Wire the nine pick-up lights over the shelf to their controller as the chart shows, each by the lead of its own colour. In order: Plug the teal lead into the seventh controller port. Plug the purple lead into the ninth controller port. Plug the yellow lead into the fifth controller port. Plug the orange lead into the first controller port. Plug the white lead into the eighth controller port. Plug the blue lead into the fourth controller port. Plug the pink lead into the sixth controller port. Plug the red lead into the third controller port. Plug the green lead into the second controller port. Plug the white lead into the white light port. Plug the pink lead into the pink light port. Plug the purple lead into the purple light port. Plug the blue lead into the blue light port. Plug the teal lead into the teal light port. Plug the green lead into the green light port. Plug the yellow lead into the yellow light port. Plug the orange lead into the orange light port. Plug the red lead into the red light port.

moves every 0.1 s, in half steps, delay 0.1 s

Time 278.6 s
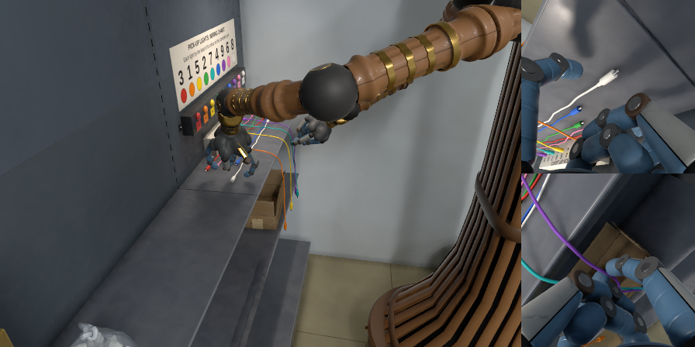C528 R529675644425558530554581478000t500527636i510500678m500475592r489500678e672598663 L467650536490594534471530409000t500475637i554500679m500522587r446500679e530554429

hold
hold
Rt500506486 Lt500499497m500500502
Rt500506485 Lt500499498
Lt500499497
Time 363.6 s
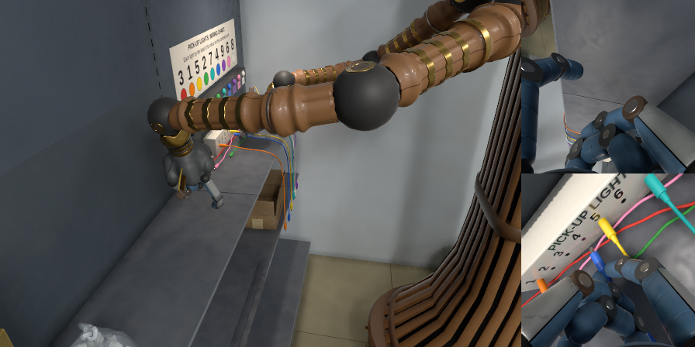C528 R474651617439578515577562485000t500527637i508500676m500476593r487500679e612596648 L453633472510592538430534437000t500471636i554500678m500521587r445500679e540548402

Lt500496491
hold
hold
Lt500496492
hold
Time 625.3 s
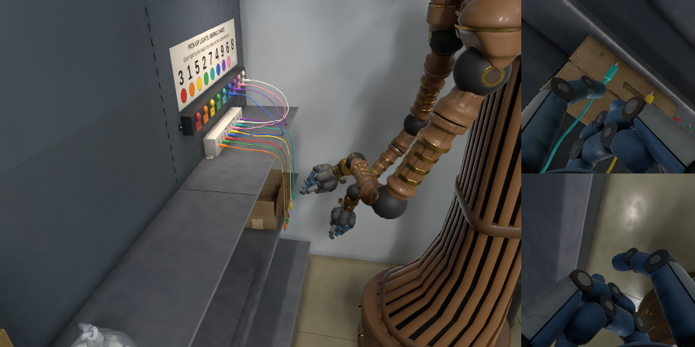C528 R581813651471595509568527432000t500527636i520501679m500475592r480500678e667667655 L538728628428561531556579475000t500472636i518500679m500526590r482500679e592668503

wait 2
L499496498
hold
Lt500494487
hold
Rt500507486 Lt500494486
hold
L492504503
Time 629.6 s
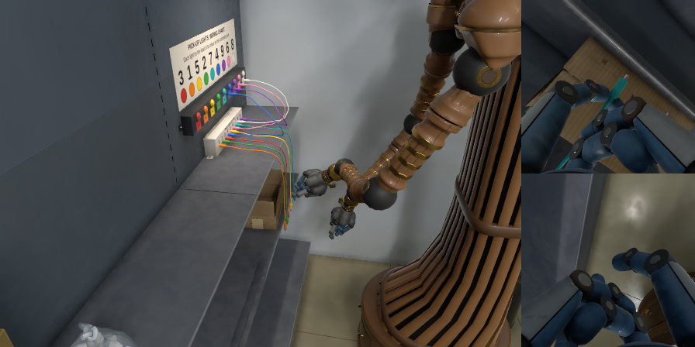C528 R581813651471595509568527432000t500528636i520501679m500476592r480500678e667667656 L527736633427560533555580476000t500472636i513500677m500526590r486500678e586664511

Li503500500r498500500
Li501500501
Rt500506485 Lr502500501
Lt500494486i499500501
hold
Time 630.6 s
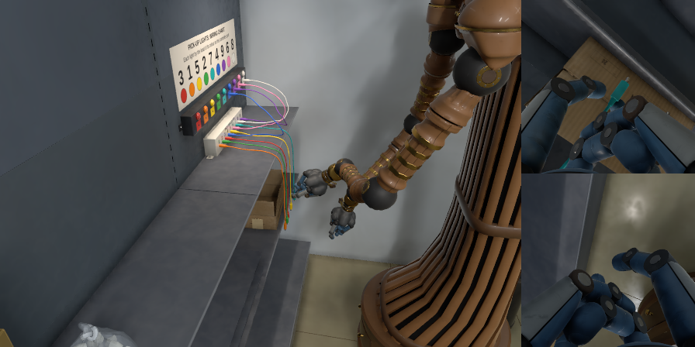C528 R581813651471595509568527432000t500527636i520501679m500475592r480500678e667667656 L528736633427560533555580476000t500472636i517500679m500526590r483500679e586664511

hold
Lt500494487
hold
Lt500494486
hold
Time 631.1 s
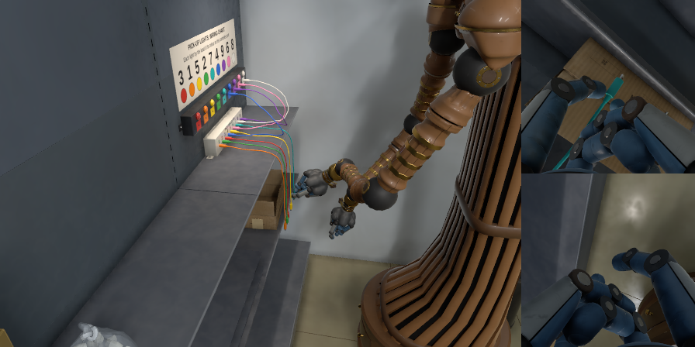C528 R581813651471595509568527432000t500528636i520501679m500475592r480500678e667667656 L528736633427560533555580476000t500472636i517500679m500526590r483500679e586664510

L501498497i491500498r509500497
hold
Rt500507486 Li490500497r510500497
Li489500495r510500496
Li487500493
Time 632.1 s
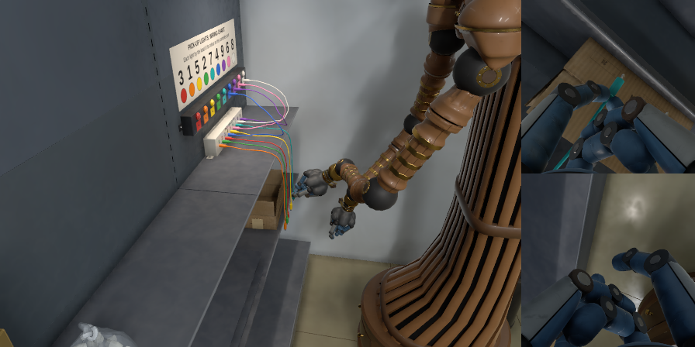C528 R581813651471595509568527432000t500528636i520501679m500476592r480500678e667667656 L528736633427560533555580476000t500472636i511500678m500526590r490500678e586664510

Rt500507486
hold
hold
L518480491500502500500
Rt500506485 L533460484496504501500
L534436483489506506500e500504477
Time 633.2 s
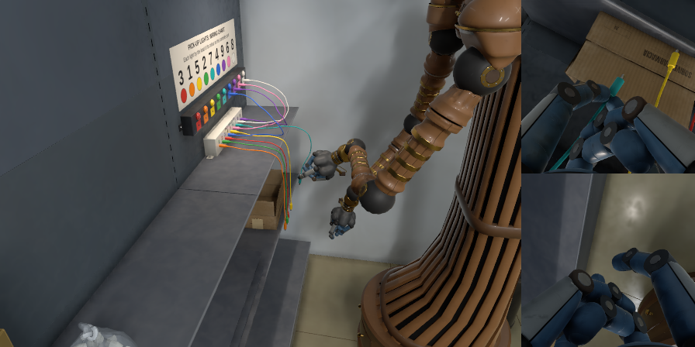C528 R581813651471595509568527432000t500527636i520501679m500475592r480500678e667667655 L536709630425559531541578452000t500472636i510500678m500526590r490500677e582663504

L506402500471518513500e446464521
L506402500471518514500e447460523
L506406500471518514500e447458525
L504412499471520513500e449456524
L499418498471520513500e449454523
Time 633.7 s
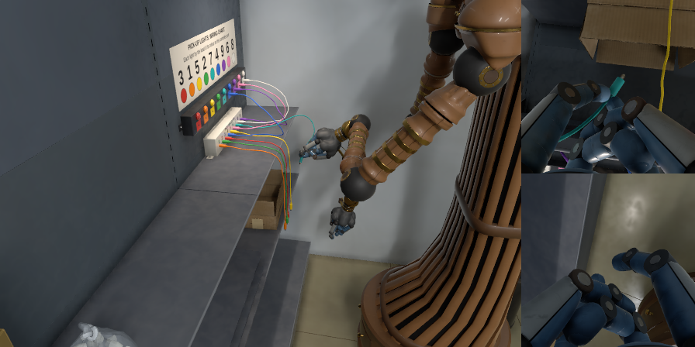C528 R581813651471595509568527432000t500528636i520501679m500475592r480500678e667667655 L538683630424557529521565427000t500472636i510500678m500526590r490500677e568654508

L499422498471520513500e450452522
L497428499472520512500e451450517
L495434498472522512500
Rt500507486 L492440496472522512500
L492446494472522512500
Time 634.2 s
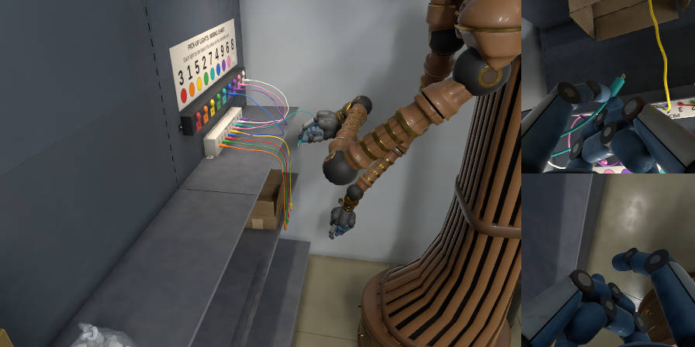C528 R581813651471595509568527432000t500528636i520501679m500476592r480500678e667667655 L537664630423556530496543410000t500472636i510500678m500526590r490500677e555641513

L490452495474522511500
Rt500507485 L488454496474522509500e458446500
L490456495474524509500e458442500
L489456493474524509500
L487456494474524509500
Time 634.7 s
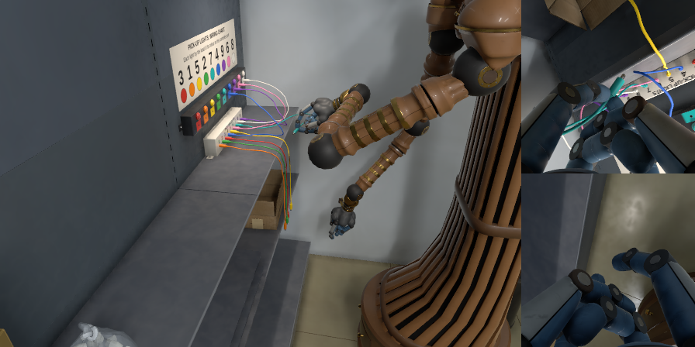C528 R581813651471595509568527432000t500528636i520501679m500475591r480500678e667667656 L534652629424556533472518406000t500472636i510500678m500526590r490500677e543626513

L488456496474522509500
Rt500507486 L488456496474522509500
L488456496474524509500
L487456494474524509500
L489456493474524509500e472434493
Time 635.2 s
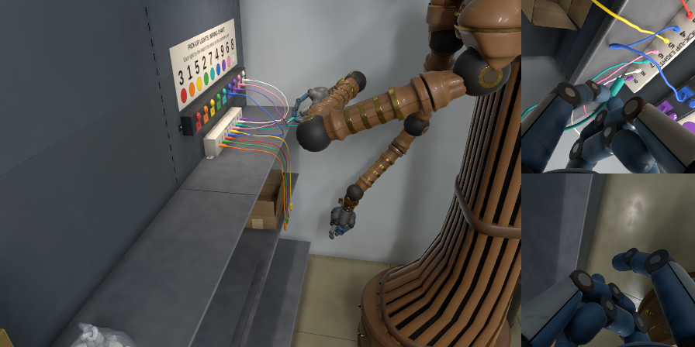C528 R581813652471595509568527432000t500528637i520501679m500476592r480500678e667667656 L530640629426557536451490414000t500472636i510500678m500526590r490500677e534611512

Rt500506485 L489456493474524509500e475432494
L487456494474522509500e479436495
L488456496476522509500e480436492
L490456495476524509500
L489456493474524509500
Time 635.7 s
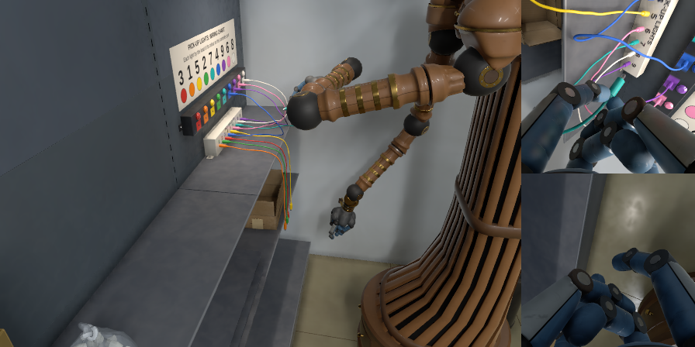C528 R581813651471595509568527432000t500527636i520501679m500475592r480500678e667667656 L526628628429559537435465433000t500472636i510500678m500526590r490500677e527592511

L487456494474524509500
Rt500507486 L488456496474524509500
L487456494474524509500
L480458492476524509500
L469462492477524506500
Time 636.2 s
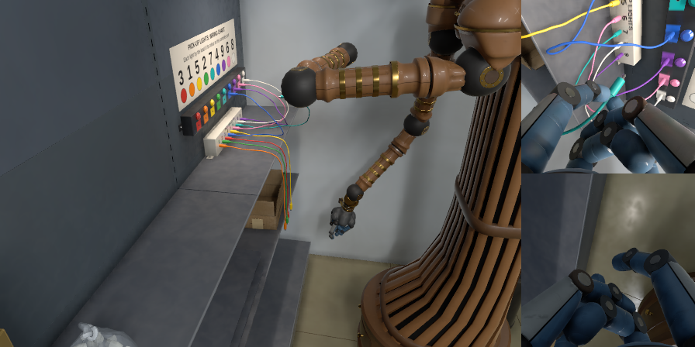C528 R581813651471595509568527432000t500528636i520501679m500475592r480500678e668667656 L522617627431562538427443461000t500472636i510500678m500526590r490500677e524574508

L447472487479526501500
L423484481482528496500
L405498477488526491500e498482422
L398510477493522487500
L397514479497518486500
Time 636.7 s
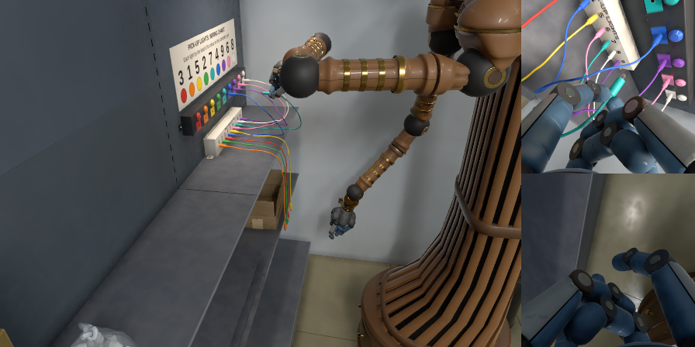C528 R581813651471595509568527432000t500527636i520501679m500476592r480500678e668667656 L503613624442570542420440490000t500472636i510500678m500526590r490500677e522563494

Rt500507486 L399514485499514485500
L405514496501510491500
L417510504501506496500e500510506
Rt500507485 L437508508e499504515
L457504505
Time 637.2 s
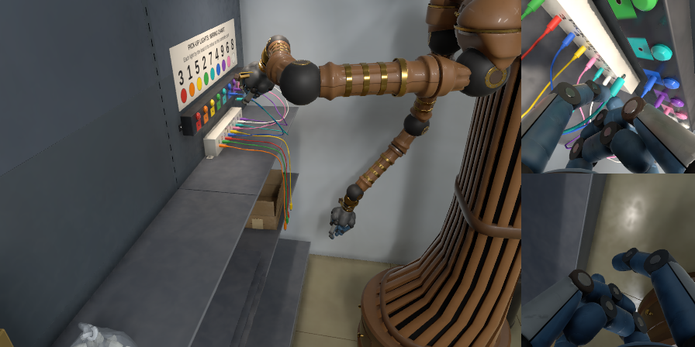C528 R581813651471595509568527432000t500528637i520501679m500475592r480500678e667667656 L476617624454576546415448500000t500472636i510500678m500526590r490500677e522565488

L479502501
hold
hold
Rt500507486 L503500497
hold
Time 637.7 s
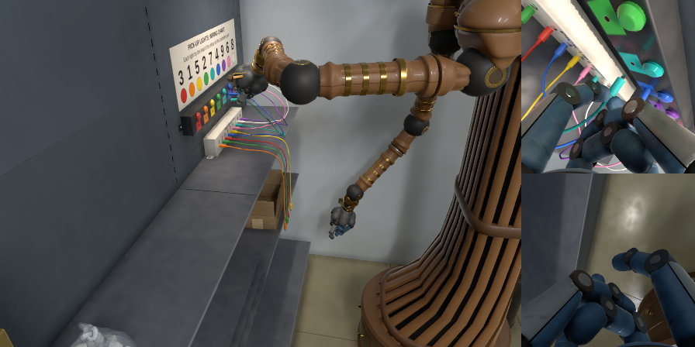C528 R581813651471595509568527432000t500528636i520501679m500476592r480500678e668667656 L473617624453576546415448500000t500472636i510500678m500526591r490500677e522566489

hold
hold
Rt500506485 L497496499
L491496499500502500500
L489496500
L489496500500502500500
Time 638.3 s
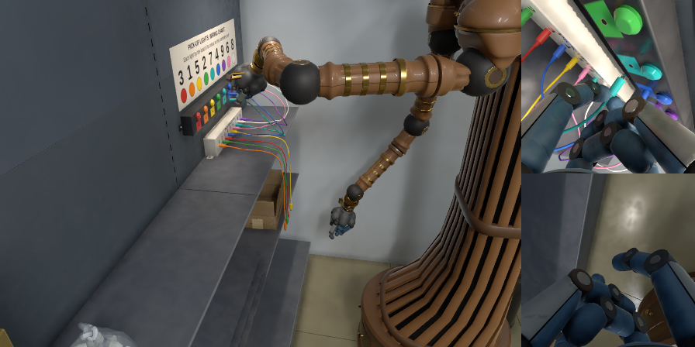C528 R581813651471595509568527432000t500528636i520501679m500475591r480500678e668667656 L471617625454576546415448500000t500472636i510500678m500526590r490500677e522566489

L493496498498502501500
L495496498
Rt500507486 L495496498
L495498498
L497500499
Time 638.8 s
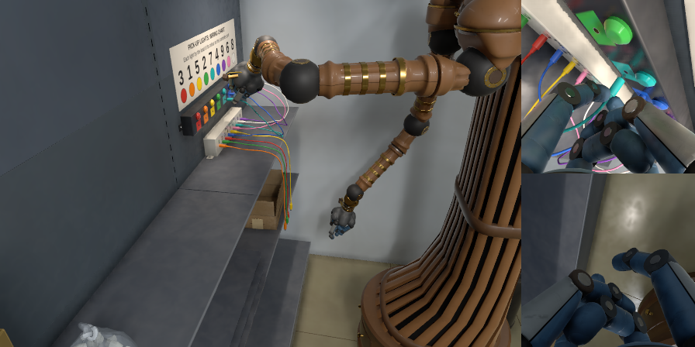C528 R581813651471595509568527432000t500527636i520501679m500475592r480500678e668667656 L469617625454576546415448502000t500472636i510500678m500526590r490500677e522565490

L498500501
L496498499
L495496498
L492494496
L490496497
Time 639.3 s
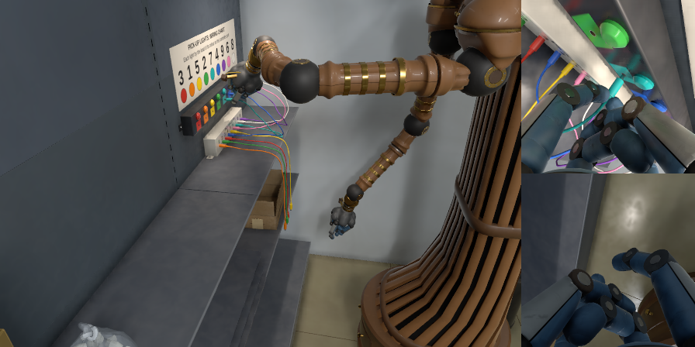C528 R581813651471595509568527432000t500527636i520501679m500476592r480500678e668667656 L468617626454576546415448502000t500472636i510499677m500526591r490499677e522566491

hold
Rt500507486
hold
hold
Rt500507485 L492498496
L487496498
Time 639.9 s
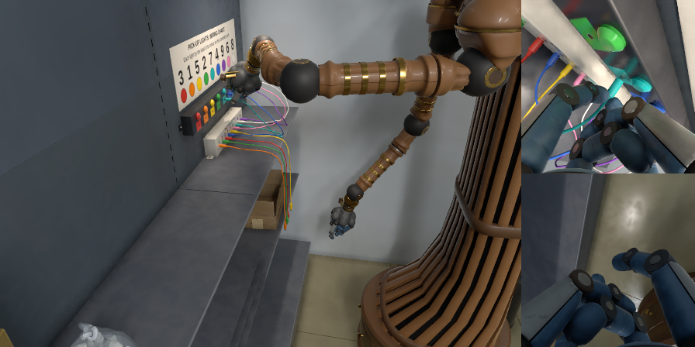C528 R581813651471595509568527432000t500528637i520501679m500475592r480500678e668667656 L467617626454576546415448502000t500472636i510498677m500526591r490498677e522566491

L485496501
L483498500
L482498498m500498513r512506494
Rt500507486 L482498496r512507494
hold
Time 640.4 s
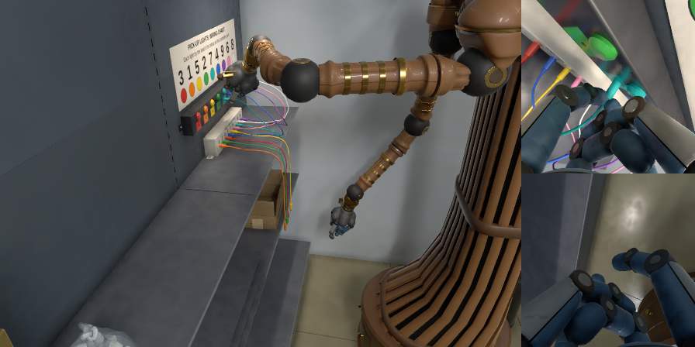C528 R581813651471595509568527432000t500528636i520501679m500476592r480500678e668667656 L464616626455576546414448502000t500472636i510494677m500526591r490495677e522566493

L491498499t500494488
L497500499r512509493
Rt500506485 L505502496
L511502494e500496494
L511502494
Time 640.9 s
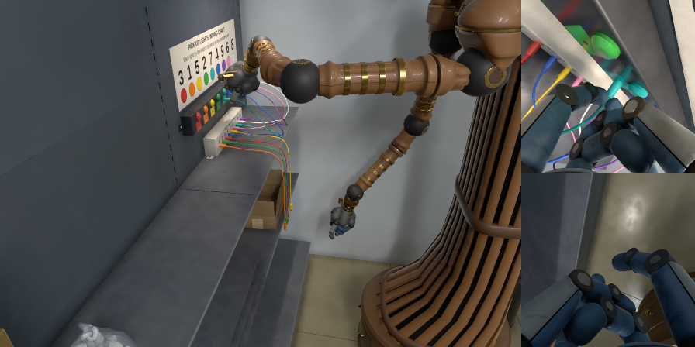C528 R581813651471595509568527432000t500528636i520501679m500475592r480500678e667667656 L465617626455576546415448502000t500472636i510497677m500525590r490498678e522566492

L509500495
hold
Lt500494488
Rt500507486 Li488500493r512503493
Li507500501m500498513r493500501
hold
Lt500494486i507499501r493499501
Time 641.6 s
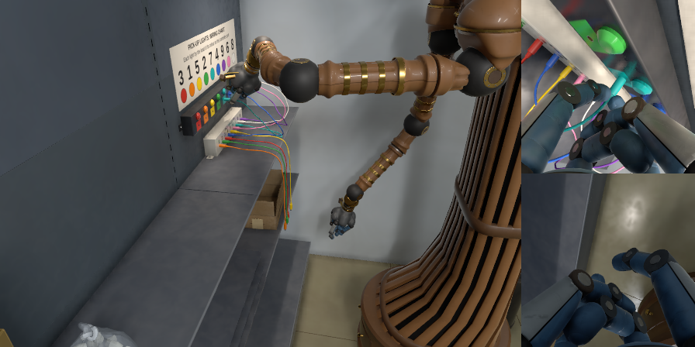C528 R581813652471595509568527432000t500528636i520501679m500475592r480500678e668667656 L466617626454576546415448502000t500472636i511502677m500525591r489503678e522565491

Li506499500r493499500
Li502499500r498499500
Lt500494488r500499500
Li499500501
Lr502499500
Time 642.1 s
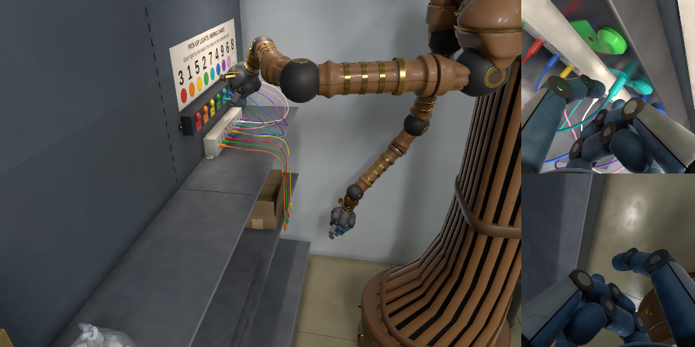C528 R581813651471595509568527432000t500527636i520501679m500476592r480500678e668667656 L466617626454576546415448501000t500472636i518500678m500525591r482501678e522565491

Rt500507486 Lt500494488
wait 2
Rt500507485 L521484493t500494487
L545470488t500494486
L568466482
L584474479
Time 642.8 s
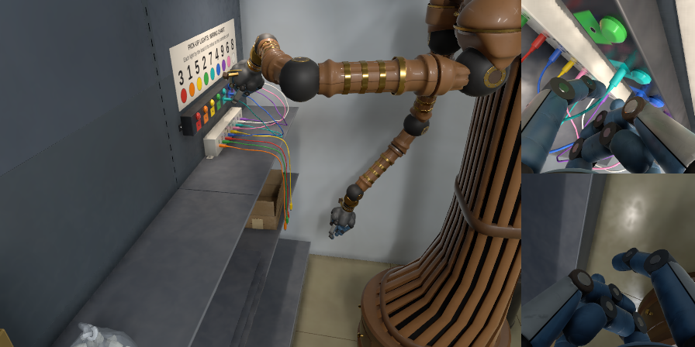C528 R581813651471595509568527432000t500528637i520501679m500475592r480500678e668667656 L471614625454576546415448501000t500471636i518500679m500525590r483500678e522564489

L593486475504498499500t500494486e502494470
Rt500507486 L596502470506492500500e502504465
L580522467513482500500e502528470
L560538470521476499500
L546544473523474500500t500494487
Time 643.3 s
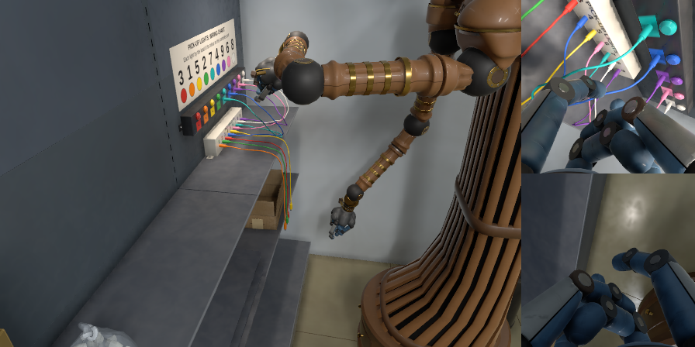C528 R581813651471595509568527432000t500528637i520501679m500476592r480500678e668667656 L495614616449572548416447489000t500472636i518500679m500525590r483500678e523568478

Rt500506485 L539544473523472500500
L537544472523472500500t500494486
L537544474523472500500
L537544474523472500500
L536544475522472501500
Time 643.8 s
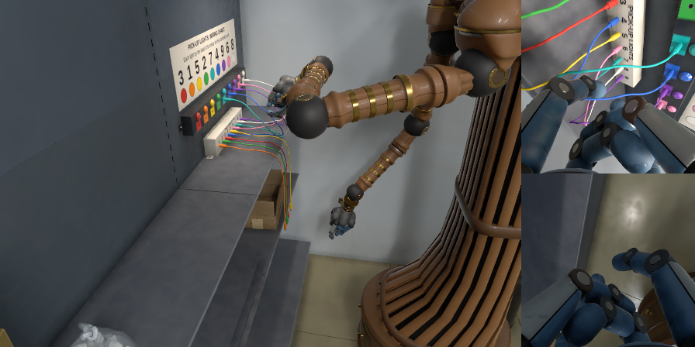C528 R581813651471595509568527432000t500527636i520501679m500475591r480500678e668667656 L504625610438562548422454459000t500472636i518500679m500525590r483500678e525586475

L536542475524472502500
Rt500507486 L537544474524472502500
L537544474522472503500
L536544477522472503500t500494487
L536544477523472500500
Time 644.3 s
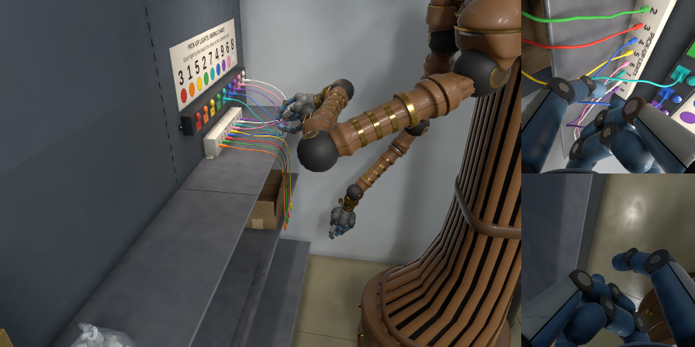C528 R581813651471595509568527432000t500528636i520501679m500475592r480500678e668667656 L514637603426551543436466430000t500472636i518500679m500525590r483500678e532609474

L536544475523470500500t500494486
L536544475522470503500
L534546477522472503500
L532548478523472500500e544560510
L528548477525474498500
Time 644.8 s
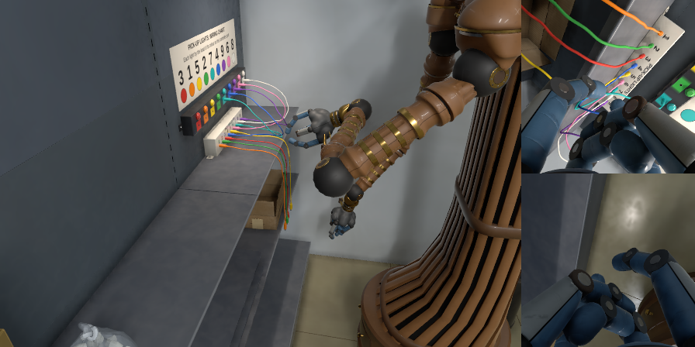C528 R581813651471595509568527432000t500527636i520501679m500476592r480500678e668667656 L523649596415542532458485410000t500472636i518500679m500525590r483500678e544630477

Rt500507486 L524550479526474495500
L521552482525476493500
L517552483527478493500t500494487
Rt500507485 L514554485526478491500
L510554486528480488500t500494486
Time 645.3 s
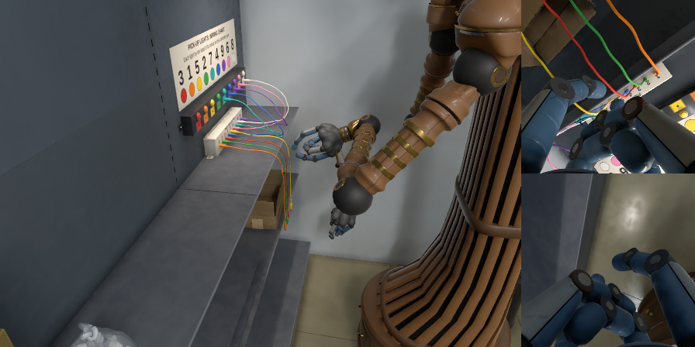C528 R581813651471595509568527432000t500528637i520501679m500475592r480500678e667667655 L528663590411541522481511402000t500472636i518500679m500525590r483500678e558646477

L504556488529482487500
L502556489529484487500e543530483
L500556489529484486500e538524482
Rt500507486 L499558492529486486500
L499556492529486486500
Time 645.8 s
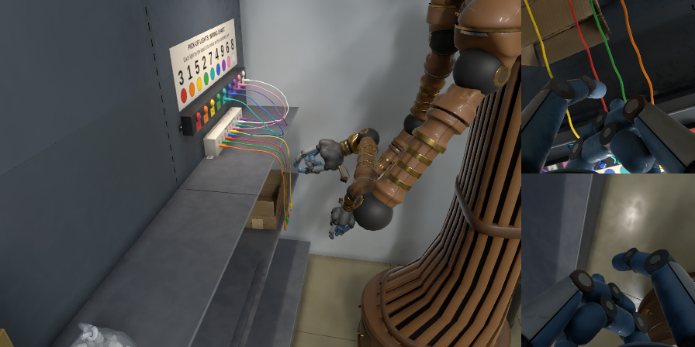C528 R581813651471595509568527432000t500528636i520501679m500476592r480500678e667667655 L529680588413546518501538408000t500472636i518500679m500525590r483500678e571656473

L499556490531486485500
L499556490531486485500t500494487
Rt500506485 L497558491528486484500
L499558492528486484500t500494486
L499556490531486485500
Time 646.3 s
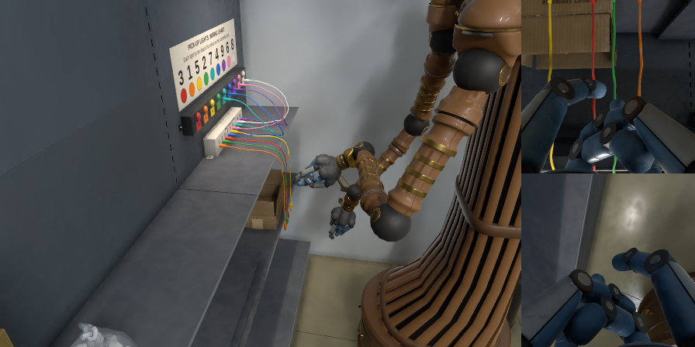C528 R581813651471595509568527432000t500528637i520501679m500476592r480500678e667667655 L529696586418553520521561424000t500472636i518500679m500525590r483500678e583662468

L499556490531488485500
L497556491531488485500
L497558491531486485500
Rt500507486 L499558490529486486500
L499556490529486486500
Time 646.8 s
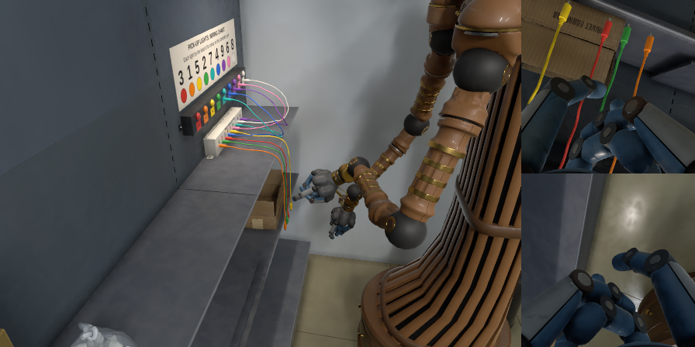C528 R581813651471595509568527432000t500527636i520501679m500475592r480500678e667667655 L528713584423558526540576448000t500472636i518500679m500525591r483500678e592664463

L499552492526488484500
L499544492523490488500
L500534494518492491500
L501524496514494493500
L501512497
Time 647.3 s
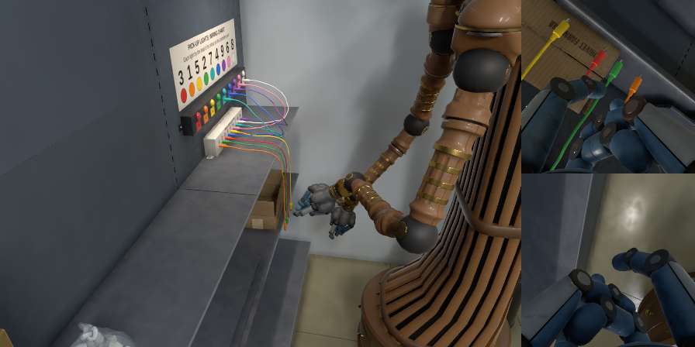C528 R581813651471595509568527432000t500528636i520501679m500475592r480500678e667667655 L527727582427561531554579472000t500472636i518500679m500525590r483500678e598666460

hold
hold
Rt500507486
L500500500
L486508503501500502500
Rt500507485 L473518507503500503500
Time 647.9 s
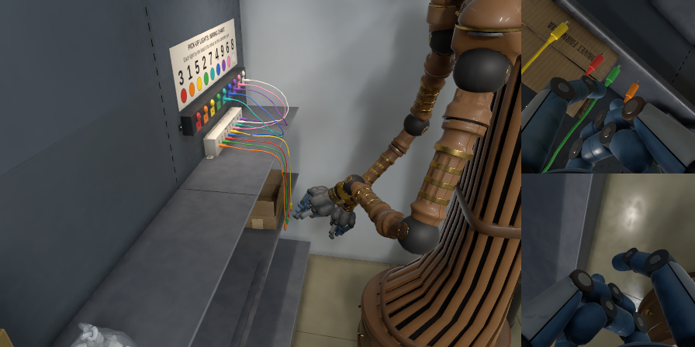C528 R581813651471595509568527432000t500528637i520501679m500476592r480500678e667667655 L527729582428561532556579475000t500472636i518500679m500525591r483500678e598666460

L465524510504500505500
L466524512
L474518509
L483512506
Rt500507486 L492506503
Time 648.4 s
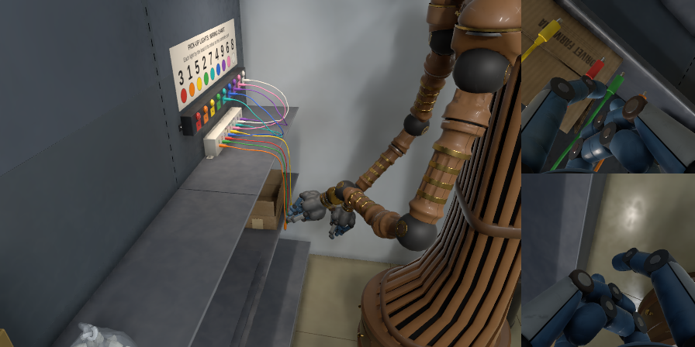C528 R581813651471595509568527432000t500528636i520501679m500476592r480500678e667667655 L518735586426559533554581476000t500472636i518500679m500525590r483500678e599668466

hold
hold
hold
Rt500506485
L502498499i492500498r508500498
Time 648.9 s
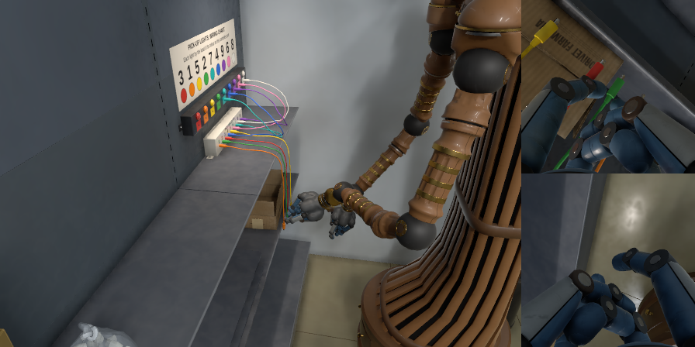C528 R581813651471595509568527432000t500528637i520501679m500476592r480500678e667667655 L517736586426559533554581476000t500472636i518500679m500525591r483500678e599668466

hold
Li491500498r509500498
Li490500496r510500496
Li490499496r511500496
Rt500507486 Li488499494r513499493
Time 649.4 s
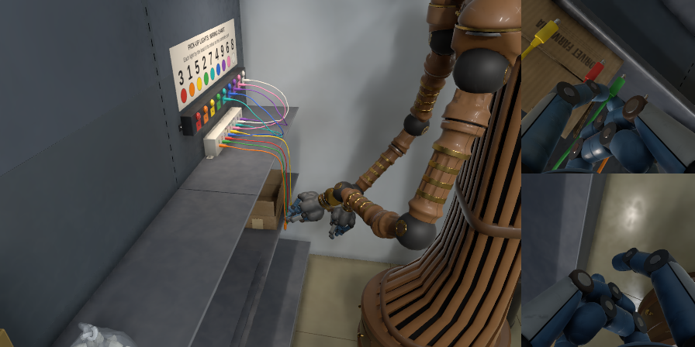C528 R581813651471595509568527432000t500527636i520501679m500475592r480500678e667667655 L517736586426559533554581476000t500472636i511500678m500525590r490500678e599668467

Lt500494488i486499492r515499491
Li485500490
Lr515501490
hold
hold
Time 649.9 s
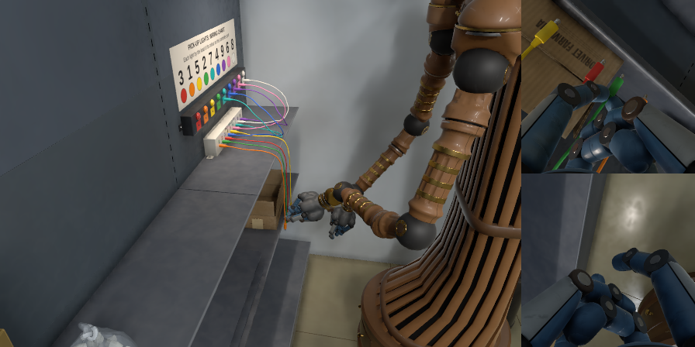C528 R581813651471595509568527432000t500528636i520501679m500475592r480500678e667667655 L517736586426559533554581476000t500472636i511499678m500525591r491499678e599668467

hold
hold
hold
Rt500507486
hold
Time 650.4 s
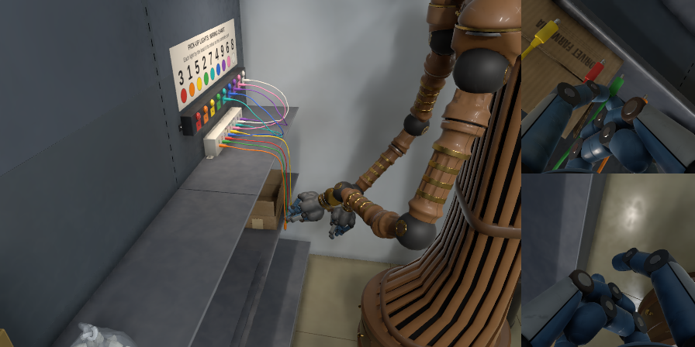C528 R581813651471595509568527432000t500527636i520501679m500476592r480500678e667667655 L517736586426559533554581476000t500472636i511500678m500525591r490500678e599668467

hold
Rt500507485 L516482492
L531462487497500503500
L533440486490504508500
L528424490481506513500
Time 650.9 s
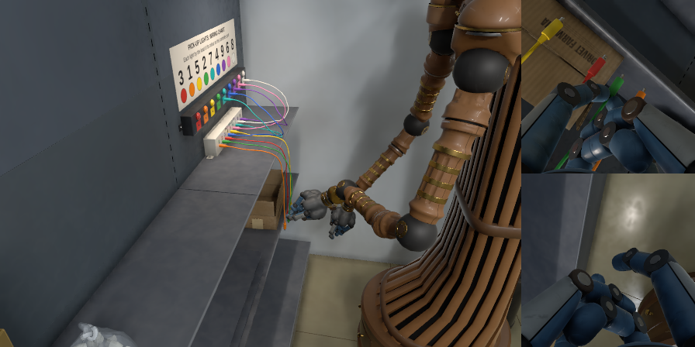C528 R581813651471595509568527432000t500528636i520501679m500475591r480500678e667667655 L521730584426558532552581474000t500472636i511500678m500525591r490500678e598667462

L517414494476508515500
Rt500507486 L510412499473510518500
L507412502471510519500
L507410502471508521500
L507408502471508521500
